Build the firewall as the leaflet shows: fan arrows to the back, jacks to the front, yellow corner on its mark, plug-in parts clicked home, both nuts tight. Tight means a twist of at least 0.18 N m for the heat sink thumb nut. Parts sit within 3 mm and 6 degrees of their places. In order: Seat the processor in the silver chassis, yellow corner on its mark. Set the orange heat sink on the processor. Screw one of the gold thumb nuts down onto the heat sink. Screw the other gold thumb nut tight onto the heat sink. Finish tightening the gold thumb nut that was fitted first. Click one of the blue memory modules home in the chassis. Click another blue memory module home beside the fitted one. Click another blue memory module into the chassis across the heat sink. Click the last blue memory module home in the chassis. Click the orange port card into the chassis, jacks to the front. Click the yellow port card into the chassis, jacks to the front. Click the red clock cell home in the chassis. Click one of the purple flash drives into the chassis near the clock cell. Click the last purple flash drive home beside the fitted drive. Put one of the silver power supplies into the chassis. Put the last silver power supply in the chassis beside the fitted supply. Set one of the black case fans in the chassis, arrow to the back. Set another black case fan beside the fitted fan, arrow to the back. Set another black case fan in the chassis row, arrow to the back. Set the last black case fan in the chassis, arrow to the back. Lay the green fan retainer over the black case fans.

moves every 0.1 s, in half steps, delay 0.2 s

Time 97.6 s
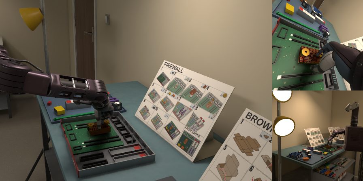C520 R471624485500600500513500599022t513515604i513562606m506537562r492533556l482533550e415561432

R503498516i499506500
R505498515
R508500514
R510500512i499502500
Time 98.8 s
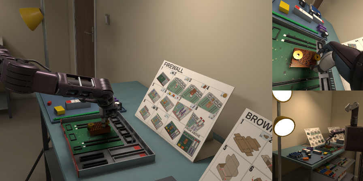C520 R475624490500600500512500599026t513514604i513568605m506537562r492533556l482533550e419562436

R509500487i500489499
R506500486
R502498485i501488499
R500498485i502487499
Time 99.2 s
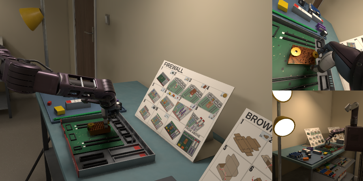C520 R478624488500600500513500599026t513514604i512568605m506537562r492533556l482533550e420562436

R495498485
R492500486i502489499
R490500486
R489500491i501497500
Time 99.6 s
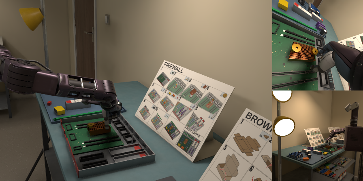C520 R478624485500600500513500599021t513514604i512560605m506537562r492533556l482533550e420562436

R488500495i500504501
R488500495i500508501
R487498498e493504492
R486498502i500506500e491506492
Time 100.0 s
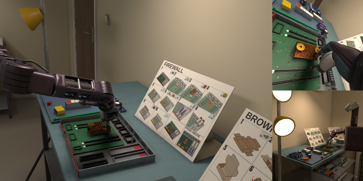C520 R476625483500600500513500599020t513515604i513557605m506537562r492533556l482533550e418562435

R485500505i500506500
R485500507
R486500510i500507501
R489500512
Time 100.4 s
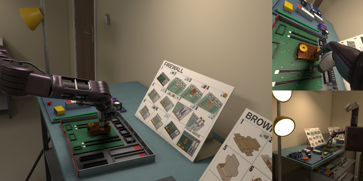C520 R474625483500600500513500599022t513515604i513560605m506537562r492533556l482533550e416563433

R489500512i499507501
R491500513i499507501
R495500516i499507501
R495500516i499507500
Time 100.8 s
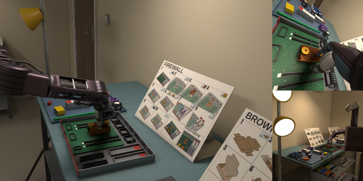C520 R472625484500600500513500599022t513515604i513562605m506537562r492533556l482533550e415562432

R497500518i499508500
R501500516
R503500518
R505498515i499505500
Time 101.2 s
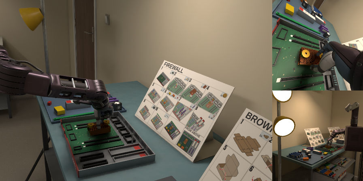C520 R471625486500600500512500599024t513515604i513564605m506537562r492533556l482533550e415562432

R508498514i499503500
R509500510
R511500507i500497500
R509500503i501495500
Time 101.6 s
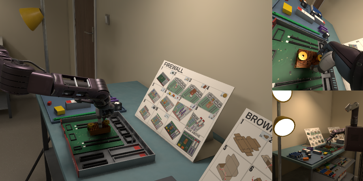C520 R472625489500600500512500599026t513514604i512569606m506537562r492533556l482533550e417562433

R511498503i501494500
R513500500i500494499
R514500498i500493499
R513500494i499493499
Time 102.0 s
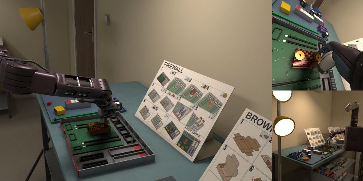C520 R474625490500600500512500599026t513514604i513568606m506537562r492533556l482533550e418563435

R510498491i499492499
R509500489i499491499
R507500488i500489499
R504500486i501488499
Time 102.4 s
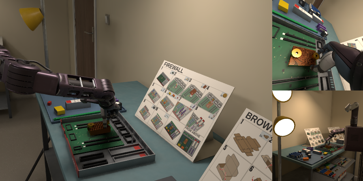C520 R477625489500600500512500599026t513514604i512569605m506537562r492533556l482533550e420563436

R502498485
R498498486i502488499
R493498485i502489499
R492500486i502490499
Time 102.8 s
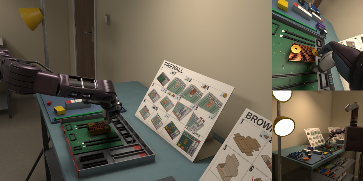C520 R478625487500600500513500599024t513514604i511565605m506537562r492533556l482533550e420563436

R490500488
R487500491i502497500
R488498493i500504501
R488498495i500507501
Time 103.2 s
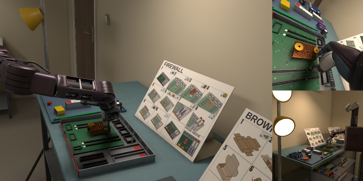C520 R477625484500600500513500599019t513514604i513555604m506537562r492533556l482533550e419563435

R487500500i499508501
R486500502
R485500505i499506500
R485500507i500506500
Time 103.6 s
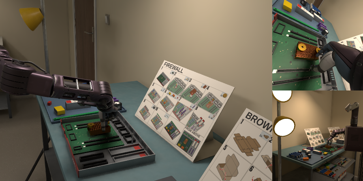C520 R475625483500600500513500599021t513515604i513559605m506537562r492533556l482533550e417563434

R486500510i500506500
R489500512i500507501
R489500512
R490500516i500508501
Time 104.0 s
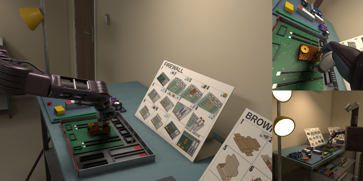C520 R473625483500600500513500599022t513515604i513560605m506537562r492533556l482533550e415562432

R493500517
R496500516i500507500
R498500515i499507500
R501500516
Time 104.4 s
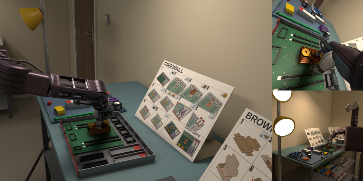C520 R471625485500600500513500599023t513515604i513563606m506537562r492533556l482533550e415562432

R503500518
R505500515
R508500514i498503500
R509500510i499500500
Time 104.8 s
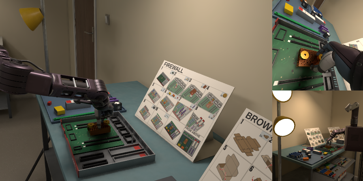C520 R471625488500600500512500599025t513514604i513567606m506537562r492533556l482533550e416562433

R509498510i500496500
R509498510i501495500
R509498510i500495499
R509498510i500495499
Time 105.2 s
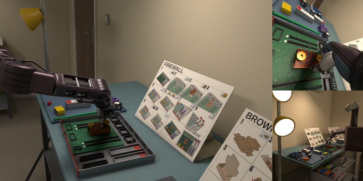C520 R473625490500600500512500599025t513514604i513568606m506537562r492533556l482533550e418562434

R507496510
R505496511i500497500
R505498511
Ri500500501
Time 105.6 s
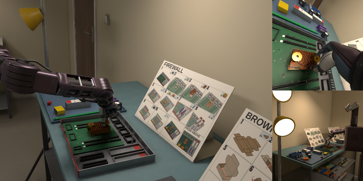C520 R475624491500600500513500599023t513514604i513563605m506537562r492533556l482533550e419562436

Ri500501500
R498498501
Ri500501500
hold
R500500500
R501500496
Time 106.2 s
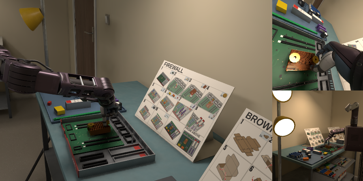C520 R476624492500600500513500599023t513514604i513563605m506537562r492533556l482533550e420562437

R501500491
R503500489
R503500489
R503500489
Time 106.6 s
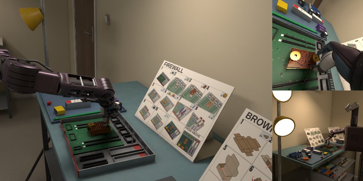C520 R476625491500600500513500599024t513514604i513564605m506537562r492533556l482533550e420562437

R503500489i500497500
R503500489i501495499
R501500489i501493499
R500500487i501492499
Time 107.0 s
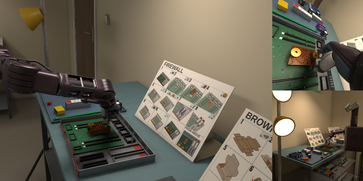C520 R477625489500600500513500599026t513514604i512568606m506537562r492533556l482533550e420563436

R502500487i501490499
R500500485i501489499
R496500487i502488499
R493498485i502488499
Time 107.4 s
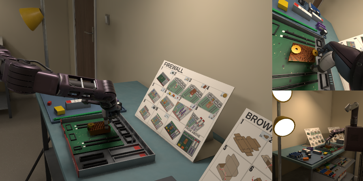C520 R478625487500600500513500599026t513514604i512569605m506537562r492533556l482533550e420563436

R490498488
R487498491i502494500
R486500496i501499501
R487500498i500505501
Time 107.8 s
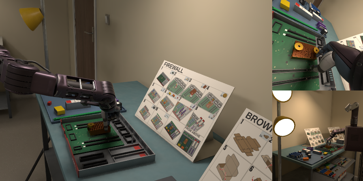C520 R477625484500600500513500599020t513514604i513557604m506537562r492533556l482533550e419562435

R487500500i499507501
R486500502i499507500
R485500505i499507500
R488500508i499507500
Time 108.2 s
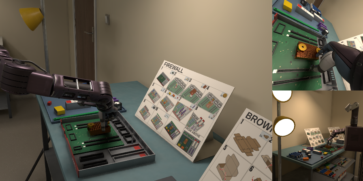C520 R475625483500600500513500599021t513515604i513559605m506537562r492533556l482533550e417562434

R488500510i499507501
R489500512i500508501
R489500512i500508501
R492500515i500508501
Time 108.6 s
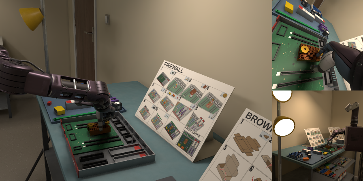C520 R473625483500600500513500599022t513515604i512560605m506537562r492533556l482533550e416562433

R495500516i500508500
R497500518i499508500
R499500517
R503500516
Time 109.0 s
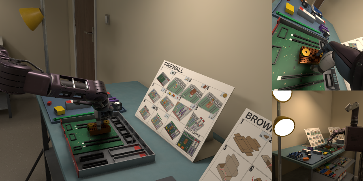C520 R471625485500600500513500599023t513515604i513563605m506537562r492533556l482533550e415561432

R503500516
R507498515i499503500
R508498512i499502500
R509500510i500497500
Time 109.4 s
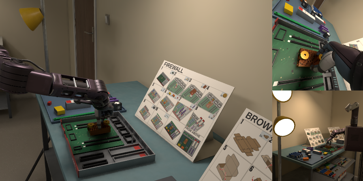C520 R471625488500600500512500599026t513515604i513568605m506537562r492533556l482533550e416561433

R510500505i501495500
R511498503i501494500
R513498500i500495500
R515500500i499495500
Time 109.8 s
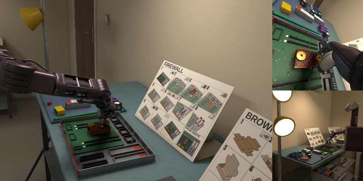C520 R473625489500600500512500599025t513514604i513567606m506537562r492533556l482533550e418562435

R513500496i499494499
R510500493i499492499
R510500491
R509500489i500490499
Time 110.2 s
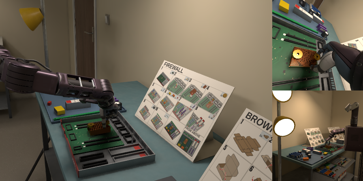C520 R476625489500600500512500599026t513514604i513568606m506537562r492533556l482533550e420562436

R506500486i500489499
R502500485i501488499
R500498485
R498498486i502488499
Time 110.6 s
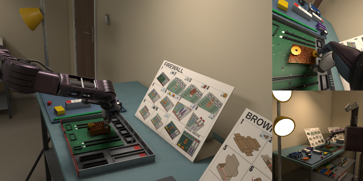C520 R478625488500600500513500599025t513514604i511567605m506537562r492533556l482533550e420562437

R493498485
R492500486i502491499
R488500489
R487500491i502499499
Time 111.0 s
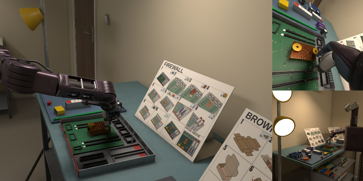C520 R478625485500600500513500599021t513514604i512559605m506537562r492533556l482533550e420562436

R488500493i500505501
R489500497i499508501
R487500500
R486500502i499506501
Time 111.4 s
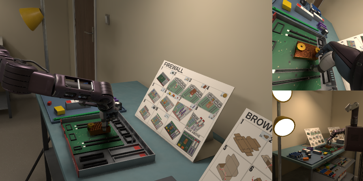C520 R476625483500600500513500599020t513515604i514557605m506537562r492533556l482533550e418562435

R483498505i500506501
R484498509i500507500
R487500512
R490500514i500507500e497506497
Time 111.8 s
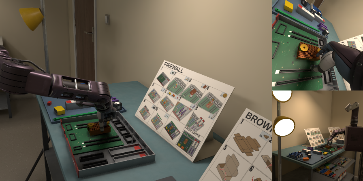C520 R474625483500600500513500599022t513515604i512561605m506537562r492533556l482533550e416561433

R490500514i500508501
R492500515
R495500516i500509501
R495500518
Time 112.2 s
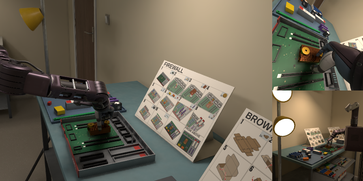C520 R471625484500600500513500599022t513515604i513561605m506537562r492533556l482533550e415562432

R499500517i499508500
R503500516
R505500515
R507500515i499503500
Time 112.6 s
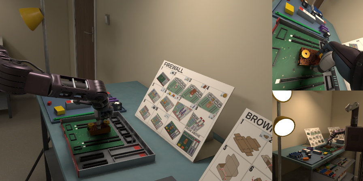C520 R471625487500600500512500599025t513515604i513566606m506537562r492533556l482533550e415562432

R508500512i499500500
R509498508i500495500
R508498506i500494500
R509498503i500494500
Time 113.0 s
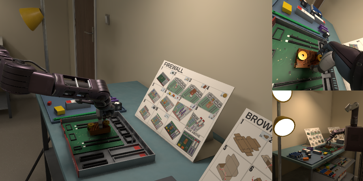C520 R472625489500600500512500599026t513514604i512569606m506537562r492533556l482533550e417562434

R513500500i500494499
R514500498i499494499
R513500496
R512498492i499492499
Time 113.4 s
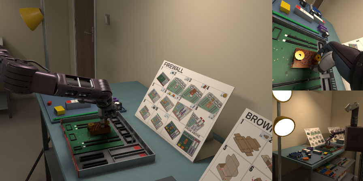C520 R474625490500600500512500599025t513514604i513567606m506537562r492533556l482533550e419562435

R512498490
R509500487i500490499
R504500486i501489499
R502498485
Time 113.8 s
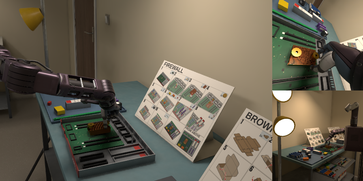C520 R477625489500600500512500599026t513514604i512568605m506537562r492533556l482533550e420563436

R500498485i502488499
R498500486i502488499
R493500485i503489499
R490498486i502491499
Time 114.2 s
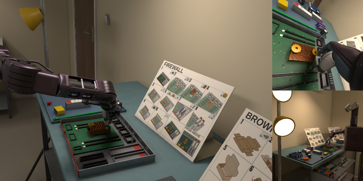C520 R479625486500600500513500599024t513514604i511564605m506537562r492533556l482533550e420563436

R488498489t500501500i502495499
R488500493i501499500
R488500495i500505501
R487500498i499508501
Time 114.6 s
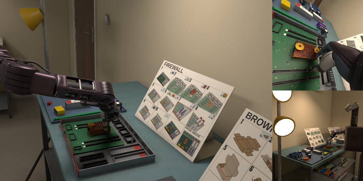C520 R477625483500600500513500599019t513515604i514555604m506537562r492533556l482533550e419563435

R487498500
R486498502i499506501
R485500507i500506501
R486500508i500507501
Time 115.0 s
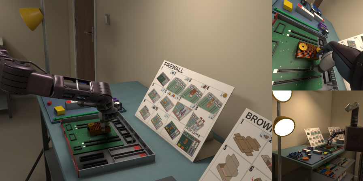C520 R475625482500600500513500599021t513515604i513559605m506537562r492533556l482533550e417562434

R487500512
R487500512i500508500
R490500514
R492500515i499508500
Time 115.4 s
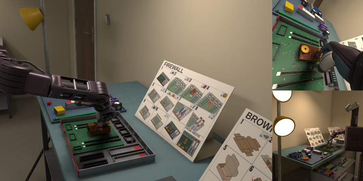C520 R473625483500600500513500599021t513515604i513560605m506537562r492533556l482533550e415562433

R495500516i499508500
R495500518i499508500
R499500517i499509500
R503500516
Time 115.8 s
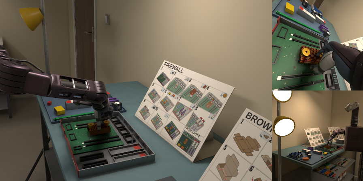C520 R471625485500600500513500599022t513515604i513562605m506537562r492533556l482533550e415561432

R505500517i499506501
R508500514i499504501
R510500512i499501500
R509500510i500495500
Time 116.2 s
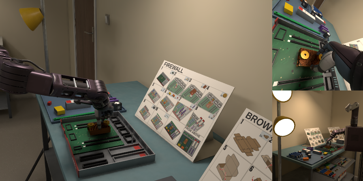C520 R471625488500600500512500599026t513515604i512570606m506537562r492533556l482533550e416562433

R509498510i501493499
R509498510i500494500
R511498509i500495499
R511498509i499496500
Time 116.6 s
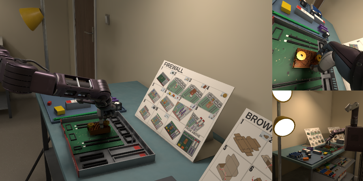C520 R473626490500600500512500599024t513515604i513566605m506537562r492533556l482533550e418562435

R511500509i499496499
R509500508
R507500508
Ri500500501
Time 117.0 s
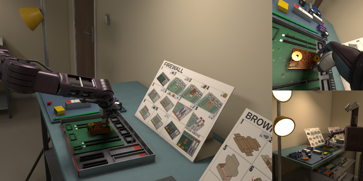C520 R475626492500600500512500599022t513515604i512563605m506537562r492533556l482533550e420562436

Ri500502501
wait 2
R498498501
R498496501
hold
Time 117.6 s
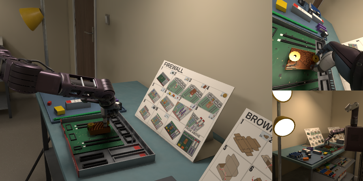C520 R476626492500600500513500599022t513515604i512563606m506537562r492533556l482533550e421563437

R499496502
R499490502
R499482502
R498480501
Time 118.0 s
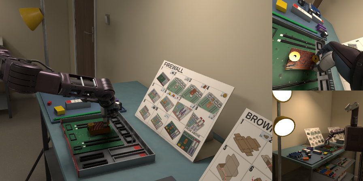C520 R476625492500600500513500599022t513515604i512563606m506537562r492533556l482533550e421562437

R498480501
R498488501
R499494502
hold
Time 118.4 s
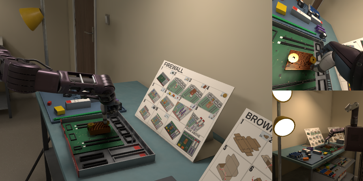C520 R476621492500600500513500599022t513515604i512563606m506537562r492533556l482533550e420562437

hold
Rt500499500i500502500m500500501
Rt500494501i501508501m499500510
Rt500485501i504517501m498510528
Rt500478500i506520500m499535540
Rt500480498i505518497m500547532
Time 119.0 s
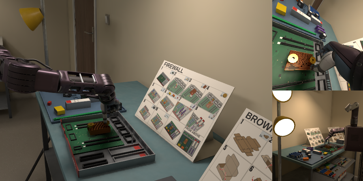C520 R476621492500600500513500599025t513514605i513566606m505537564r492533556l482533550e420562437

Ri504510498m501541516
Rm502525503
Rm501511500
hold
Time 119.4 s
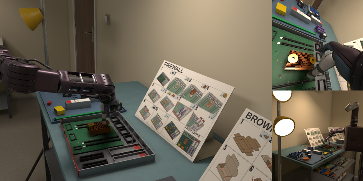C520 R476621492500600500513500599078t513492604i518586605m504579605r492533556l482533550e420562437

R499500502500498500500t500508501i500494501m500494500
R497502503500484500500t500515501i500485501m500489500
R493504504500466500500t500514501i500486501m500489500
R495504504500446500500t500511500i500488500m500489500
